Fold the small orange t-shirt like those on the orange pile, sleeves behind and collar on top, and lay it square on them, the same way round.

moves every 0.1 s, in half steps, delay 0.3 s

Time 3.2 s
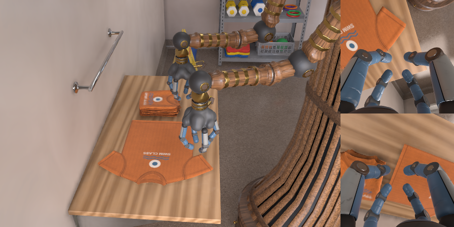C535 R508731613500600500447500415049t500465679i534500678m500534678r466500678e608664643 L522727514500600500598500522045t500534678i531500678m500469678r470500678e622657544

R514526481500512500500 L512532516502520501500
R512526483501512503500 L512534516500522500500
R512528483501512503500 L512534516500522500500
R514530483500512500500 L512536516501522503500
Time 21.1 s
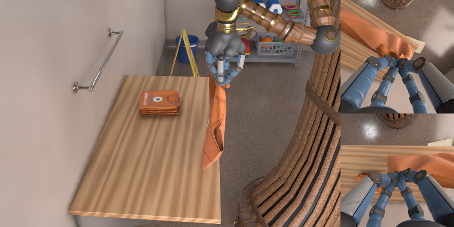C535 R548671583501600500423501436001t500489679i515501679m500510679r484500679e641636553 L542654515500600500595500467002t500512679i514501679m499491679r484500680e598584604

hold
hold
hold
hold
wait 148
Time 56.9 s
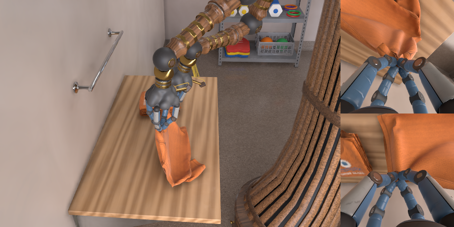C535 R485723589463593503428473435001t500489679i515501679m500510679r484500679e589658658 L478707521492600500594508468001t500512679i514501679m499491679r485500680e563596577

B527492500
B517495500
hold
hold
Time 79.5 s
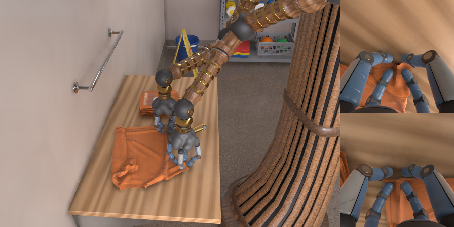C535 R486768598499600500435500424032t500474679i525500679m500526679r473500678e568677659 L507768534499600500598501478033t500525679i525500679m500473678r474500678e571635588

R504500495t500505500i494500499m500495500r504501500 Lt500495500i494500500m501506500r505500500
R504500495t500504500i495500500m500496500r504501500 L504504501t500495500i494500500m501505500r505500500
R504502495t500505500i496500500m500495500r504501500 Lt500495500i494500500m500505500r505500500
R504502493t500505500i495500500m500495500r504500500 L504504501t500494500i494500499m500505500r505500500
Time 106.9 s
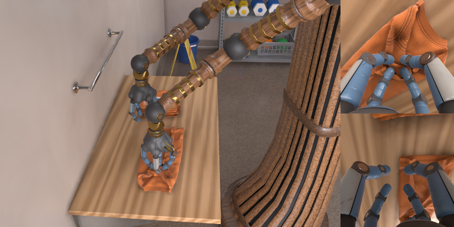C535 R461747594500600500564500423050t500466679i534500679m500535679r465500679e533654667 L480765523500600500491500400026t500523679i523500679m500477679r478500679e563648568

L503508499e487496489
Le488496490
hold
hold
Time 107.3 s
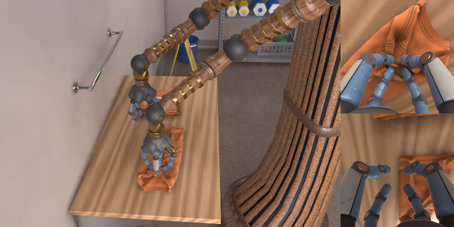C535 R461747594500600500564500423050t500466679i534500679m500535679r465500679e533653667 L480766523500600500491500400026t500523679i522500679m500477679r478500679e562648567

L503502499m499500500r499500501
Li501500501r498500501
hold
L503498499
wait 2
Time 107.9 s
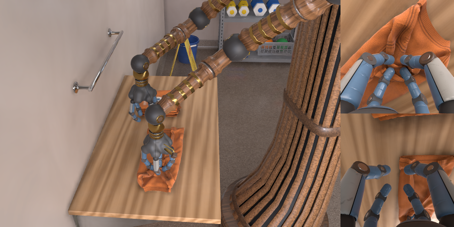C535 R461747594500600500564500423050t500466679i534500679m500535679r465500679e533653667 L479766523500600500491500400026t500523679i522500679m500477679r478500679e562648566

hold
L503498499
Lm500499499
Li501500500r497499501
Lm500499500
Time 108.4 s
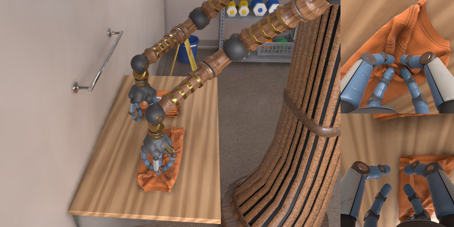C535 R461747594500600500564500423050t500466679i534500679m500535679r465500679e533653667 L479766523500600500491500400026t500523679i523500679m500477679r478500679e562648567

hold
L503498499
Lm500501500r499500500
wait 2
L503500499t500505500i506499500m500495500r494500500
L503504499t500511500i514499500m500489500r487500500
L503504497t500515500i521499500m500484501r480501500
Lt500517500i526500500m500482501r475501500
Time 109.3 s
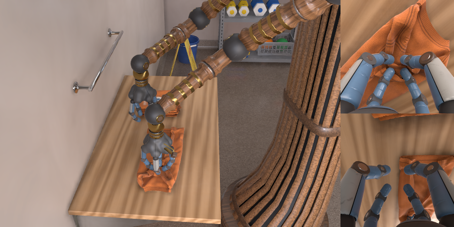C535 R461747594500600500564500423050t500466679i534500679m500535679r465500679e533653667 L479766523500600500491500400028t500524679i524500678m500477678r475500679e562648567

L503500499t500517500i529500499m500477500r471501499
Lt500513500i523501499m500477500r474500499
Li508501500m500480499r480500499
Li495500501m501487500r488500500
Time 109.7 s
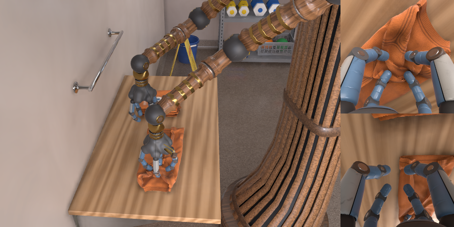C535 R461747594500600500564500423050t500466679i534500679m500535679r465500679e533653667 L480766523500600500491500400062t500542679i546499678m500461678r455500678e562648566

Li492500502r495501501
Li493500501m500498501r510500502
Lm500501501r514500502
Lm500504501r512500501
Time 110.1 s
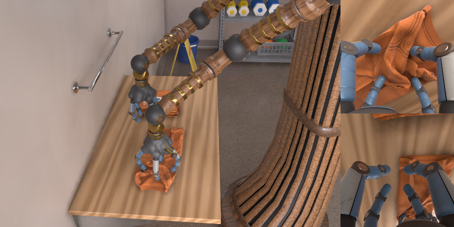C535 R461747594500600500564500423050t500466679i534500679m500535679r465500679e533653667 L479767523500600500491500400093t500552679i557500678m500439678r433500677e562648566

Lm500505500r508500500
Lm500507500r505500500
Lm500507500
Lm499506500
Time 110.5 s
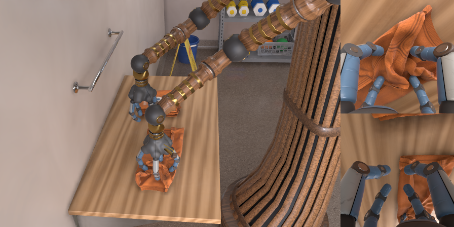C535 R461747594500600500564500423050t500466679i534500679m500535679r465500679e533653667 L479767523500600500491500400092t500552679i552500679m500440679r445500679e562648566

Lm499505500
L503498499
Lm500502500
hold
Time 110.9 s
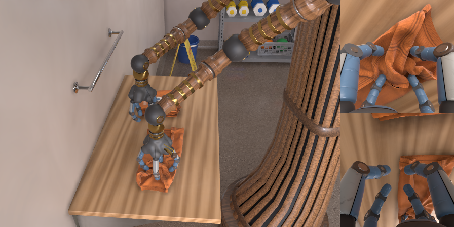C535 R461747594500600500564500423050t500466679i534500679m500535679r465500679e533653667 L479767523500600500491500400085t500552679i552500679m500448679r449500679e562648566

hold
L503498499
Lm500499500r500499500
hold
hold
L503498499m500499500r499500500
hold
hold
L503498499
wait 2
L503496499
hold
L503498499
L503496499
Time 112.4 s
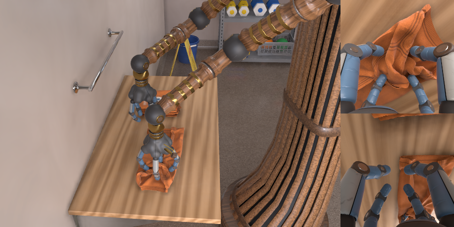C535 R461747594500600500564500423050t500466679i534500679m500535679r465500679e533653667 L479766523500600500491500400084t500552679i552500679m500448679r448500679e562648567

L503490499500498500500
L503480499
L503472499500498500500
L503466499500496500500
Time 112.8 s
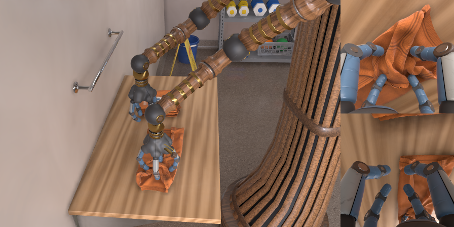C535 R461747594500600500564500423050t500466679i534500679m500535679r465500679e533653667 L479765523500600500492500400084t500552679i552500679m500448679r448500679e562647567

L503462499e492482512
L503462499500492500500
L504462501500482500500
L507464504501474498500
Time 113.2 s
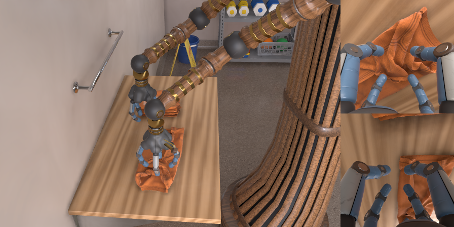C535 R461747594500600500564500423050t500466679i534500679m500535679r465500679e533653667 L479757523500600500495500400084t500552679i552500679m500448679r448500679e563645571

L509464511501470498500
L510466514500470500500
L515466517500470500500e498472527
L516468522500472500500e497470529
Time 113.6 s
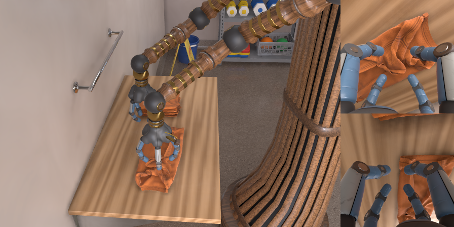C535 R461747594500600500564500423050t500466679i534500679m500535679r465500679e533653667 L480751525500600500512500401084t500552679i552500679m500448679r448500679e563641576

L516470524501472498500
L516476522501476498500
L512480514500482500500
L510488509500488500500
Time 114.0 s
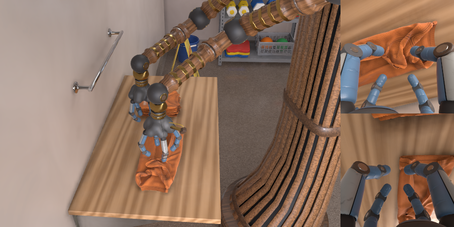C535 R461747594500600500564500423050t500466679i534500679m500535679r465500679e533653667 L483743530500600500536500407084t500552679i552500679m500448679r448500679e564635583

L505494504
L504498501
hold
hold
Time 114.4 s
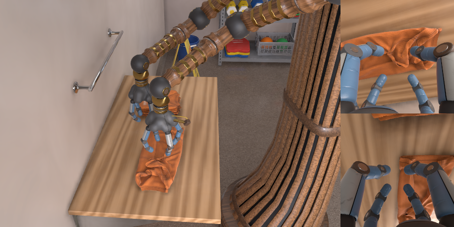C535 R461747594500600500564500423050t500466679i534500679m500535679r465500679e533653667 L485741532500600500543500410084t500552679i552500679m500448679r448500679e566633586

L506498506t500496500i496500500m500504500r504500500
R503498499 L510498514500498500500t500490500i490500500m500510500r510500500
L516498522500496500500t500488500i488500500m500512500r512500500
L523498528500494500500t500488500i488500500m500512500r512500500
L527500536500492500500t500497499i496500499m500504499r504500499
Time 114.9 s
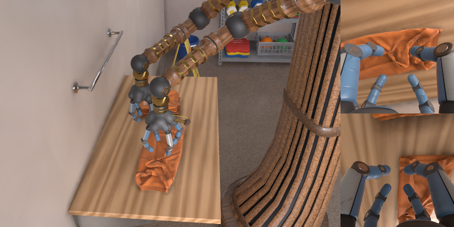C535 R461747594500600500564500423050t500466679i534500679m500535679r465500679e533653667 L486741534500600500543500410076t500547679i548500679m500452679r452500679e567632587

R503498497 L529500543500492500500t500490496i485500494m500515494r515500494e522488524
L529500547500492500500t500497500i496500500m500504500r504500500e523486526
L529500547500492500500t500495499i492500498m500508498r508500498e526488525
R503496497 L531502548501492498500t500504502i504500503m500496503r495500503
